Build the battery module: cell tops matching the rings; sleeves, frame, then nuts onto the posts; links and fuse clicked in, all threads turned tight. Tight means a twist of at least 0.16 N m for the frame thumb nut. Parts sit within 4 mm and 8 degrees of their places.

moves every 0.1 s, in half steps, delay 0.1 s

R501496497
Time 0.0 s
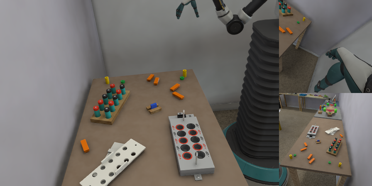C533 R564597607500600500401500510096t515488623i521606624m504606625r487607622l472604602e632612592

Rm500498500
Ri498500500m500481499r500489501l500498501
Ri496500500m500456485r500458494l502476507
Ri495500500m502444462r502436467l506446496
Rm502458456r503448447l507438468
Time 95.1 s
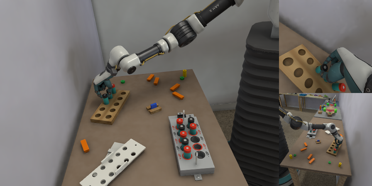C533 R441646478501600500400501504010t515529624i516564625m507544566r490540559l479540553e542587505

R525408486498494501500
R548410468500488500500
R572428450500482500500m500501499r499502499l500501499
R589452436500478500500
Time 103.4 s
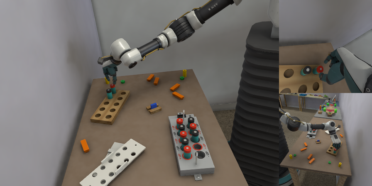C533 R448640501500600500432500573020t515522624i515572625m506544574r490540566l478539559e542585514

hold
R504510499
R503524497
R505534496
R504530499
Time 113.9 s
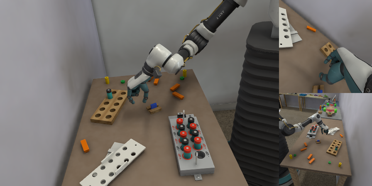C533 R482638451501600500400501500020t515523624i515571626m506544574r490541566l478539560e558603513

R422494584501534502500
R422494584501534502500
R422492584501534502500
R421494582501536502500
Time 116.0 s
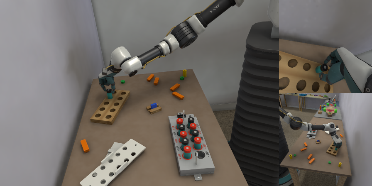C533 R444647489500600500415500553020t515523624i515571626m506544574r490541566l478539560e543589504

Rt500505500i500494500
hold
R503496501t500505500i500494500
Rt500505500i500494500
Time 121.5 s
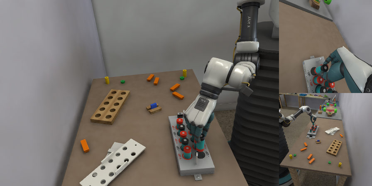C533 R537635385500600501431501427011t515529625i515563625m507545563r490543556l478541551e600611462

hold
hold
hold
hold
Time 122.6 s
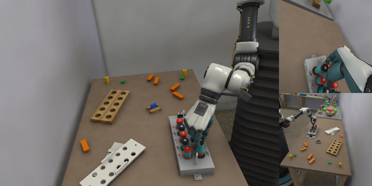C533 R537639385500600500431500427011t515529625i515563625m507545563r490543556l478541551e600612463

R503500497506500498500
R503504497
R504512499
R503518501
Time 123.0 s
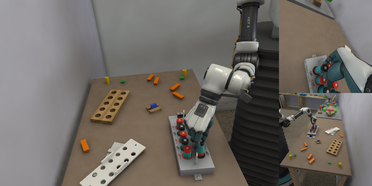C533 R537639384501600502431502427011t515529625i515563625m507545563r490543556l478541551e599611462

R503524501
R503526501
R503522501
R503512501
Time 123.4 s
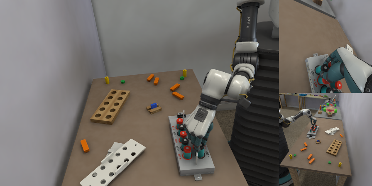C533 R537644384501600502431502427011t515529625i515563625m507545563r490543556l478541551e600612463

hold
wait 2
Rt501508498i501493498
Rt500499500i500499500
Rt500498500i500502500
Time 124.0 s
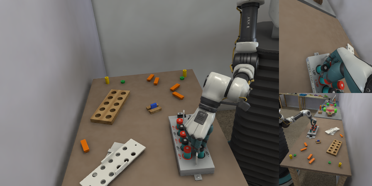C533 R537647385501600502431502427011t515529625i515564625m507545563r490543556l478541551e600612464

Rt500496500i500504500
Rt500494500i500507500m500500502r500499502l500499501
Rm500498506r500500504l501497503
Rt500498500m500498507r500499504l501498505
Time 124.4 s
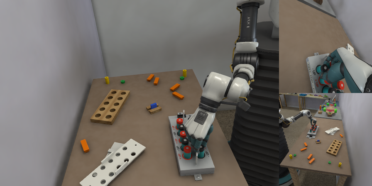C533 R537646385501600502431502427017t515524625i515568626m507545563r490543556l478541551e600612464

R502496499i500501500m499499507r500498507
R502490499m499500505
R502478499m500500502l500501503
R497466503m500500502r500500502
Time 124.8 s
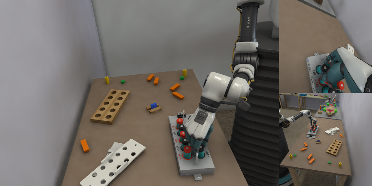C533 R537646385501600502431502428020t515522625i515571626m506543572r490540564l479539556e600612464

R488458508500502500500m500500502l500500502
R469456520500504500500r500500501l500500502
R445456532500508500500
R427460542501510502500l501500501
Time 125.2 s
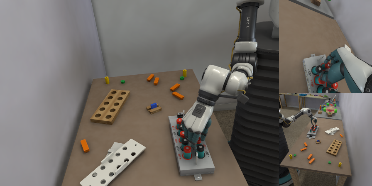C533 R534639386501600502430502428020t515522625i515572626m506543574r490540566l478539558e597612463

R418464547501512502500
R418466547500512500500
R422468546500512500500
R438474537500510500500
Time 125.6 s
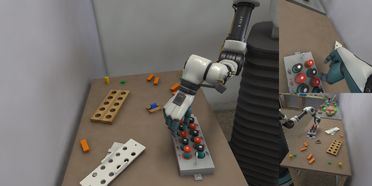C533 R519633395501600502425502434020t515522625i515572626m506543574r490540566l479539559e583611468

R458482526
R478488516499504503500
R492492507
hold
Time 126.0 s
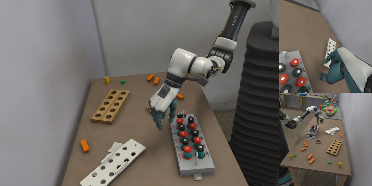C533 R509629400501600502422502437020t515522625i515572626m506543574r490540566l479539559e575609472

R503496501500500500500
hold
hold
B500500499
B501499492
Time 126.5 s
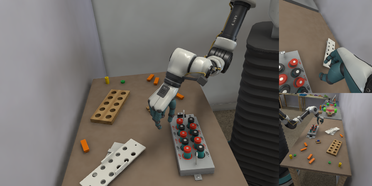C533 R508629401501600501422501438020t515522625i515572626m506543574r490540566l479539559e575609473

B504496479
B507493464
B509491451
B511489440
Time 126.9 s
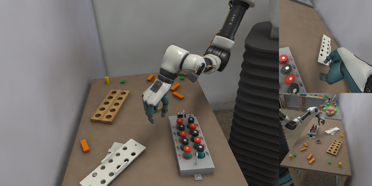C533 R501629411500600501417501444020t515522625i515572626m506543574r490540566l479539559e572609477

B513487431
B513486426
B513486425
B513486427
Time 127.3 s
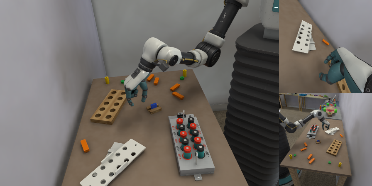C533 R482629440501600501408502462020t515522625i515572626m506543574r490540566l479539559e566609490

B512487431
B510489440
B509491452
B507493464
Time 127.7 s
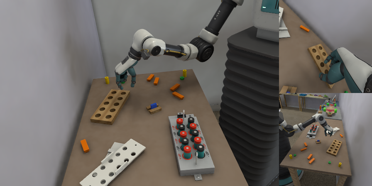C533 R470629471501600501402501480020t515522625i515572626m506543574r490540566l479539559e562609505

B504496480
hold
hold
hold
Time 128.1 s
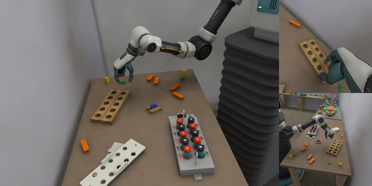C533 R468629480501600501401501485020t515522625i515572626m506543574r490540566l479539559e562609510

hold
hold
hold
R502506499e499510503
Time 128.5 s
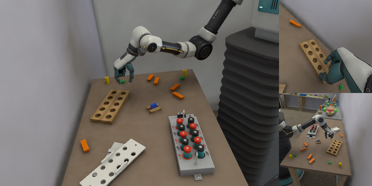C533 R468629480501600501401501485020t515522625i515572626m506543574r490540566l479539559e562609510

R504522499e499526503
R506540498e499544503
R504540499e497548503
R502528499e495540504
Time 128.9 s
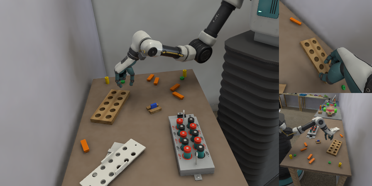C533 R468635480501600501401502485020t515522625i515572626m506543574r490540566l479539559e562613510

hold
hold
hold
hold
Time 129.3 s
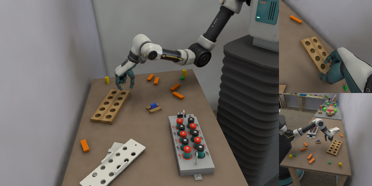C533 R468638480501600501401501485020t515522625i515572626m506543574r490540566l479539559e561619510

hold
hold
R497498509500502500500
R488500523500504500500
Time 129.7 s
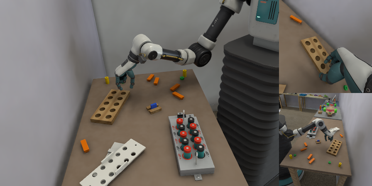C533 R468638480501600501401501485020t515522625i515572626m506543574r490540566l479539559e561618510

R473502546500506500500
R461504567500510500500
R451504583499512503500
R448506588499514503500
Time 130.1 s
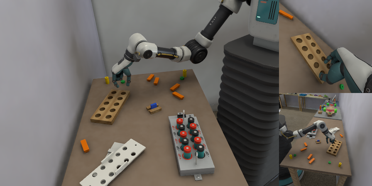C533 R462639490502600501401502490020t515522625i515572626m506543574r490540566l479539559e558616516

R447506590501514502500
R447506590501514502500
R447506590501514502500
R448506592501514502500
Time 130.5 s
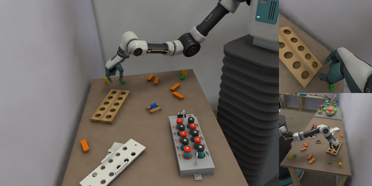C533 R451641508501600501400501499020t515522625i515572626m506543574r490540566l479539559e552611527

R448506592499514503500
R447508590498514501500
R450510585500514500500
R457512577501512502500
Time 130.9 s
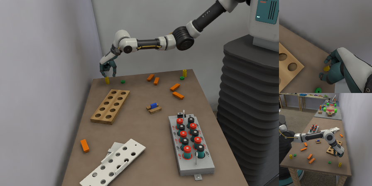C533 R440643526501600499400501509020t515522625i515572626m506543574r490540566l479539559e545604533

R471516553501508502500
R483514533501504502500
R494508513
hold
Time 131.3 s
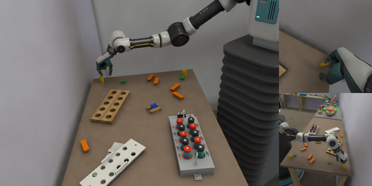C533 R434647536501600499401501514020t515522625i515572626m506543574r490540566l479539559e539597532

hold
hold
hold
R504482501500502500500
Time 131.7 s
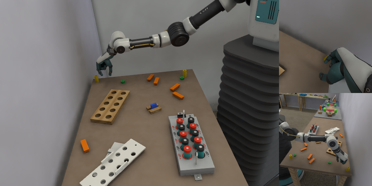C533 R434647536500600500401500514020t515522625i515572626m506543574r490540566l479539559e539597532

R504466505500504500500
R502436512500506500500
R503414516500508500500
R502394518500510500500
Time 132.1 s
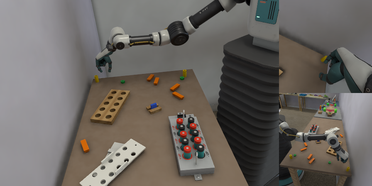C533 R434640538500600500401500517020t515522625i515572626m506543574r490540566l479539559e539597533

R502390518500510500500
R502392518500510500500
R502400518500510500500
R502424514500508500500
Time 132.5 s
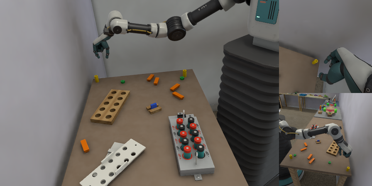C533 R434620542500600499403500523020t515522625i515572626m506543574r490540566l479539559e537591538

R503446510
R503474503502502499500
hold
hold
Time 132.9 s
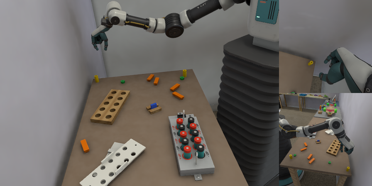C533 R434611544500600500404500526020t515522625i515572626m506543574r490540566l479539559e534587538

hold
hold
B500500505
B499499519
B499498537
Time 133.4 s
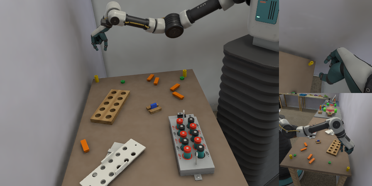C533 R433611542500600500403500525020t515522625i515572626m506543574r490540566l479539559e534587537

B499497550
B499496552
B499497544
R504496501 B499498527
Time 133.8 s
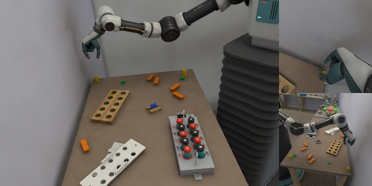C533 R426611515500600500401500512020t515522625i515572626m506543574r490540566l479539559e527587526

hold
hold
hold
hold
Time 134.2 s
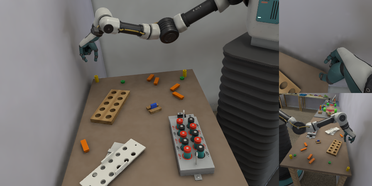C533 R425611509500600500400500509020t515522625i515572626m506543574r490540566l479539559e525588522

hold
hold
R504504501e498508501
R504520501e499522503
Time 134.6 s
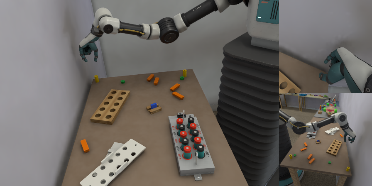C533 R425611509500600500400500509020t515522625i515572626m506543574r490540566l479539559e525587522

R504540501e499540503
R502552499e499548503
R502552499e497550503
R503544501500500500500e497548503
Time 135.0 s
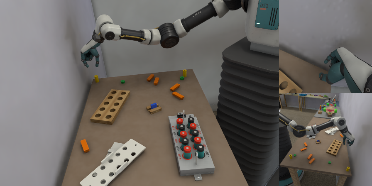C533 R425620509500600500400500509020t515522625i515572626m506543574r490540566l479539559e525594522

R504534501e496546506
R504536501e496546506
R504536501e496546506
R504540499e496548506
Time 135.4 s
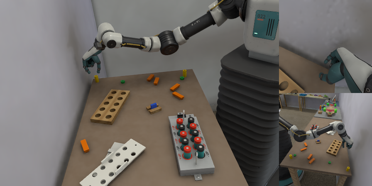C533 R425629509500600500400500509020t515522625i515572626m506543574r490540566l479539559e525604523

R504538499e496548506
R503532501e494546508
R503516501e492536509
R504502501
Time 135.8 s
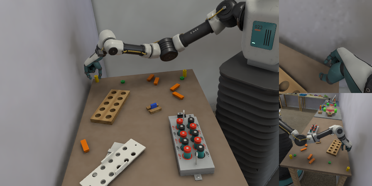C533 R425637510500600501400500509020t515522625i515572626m506543574r490540566l479539559e524614525

R504492499
hold
hold
hold
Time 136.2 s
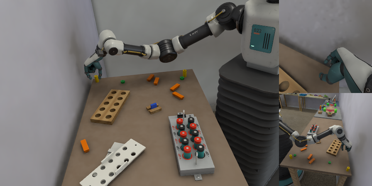C533 R425637509500600500400500509020t515522625i515572626m506543574r490540566l479539559e523616526

R502486499
R503468501
R502440512501506502500
R500424525500514500500
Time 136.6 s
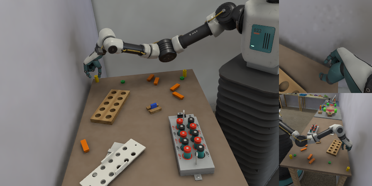C533 R425633510500600500400500509020t515522625i515572626m506543574r490540566l479539559e523615525

R493428544500524500500
R490448560500532500500
R486472569500538500500
R485486572501540502500
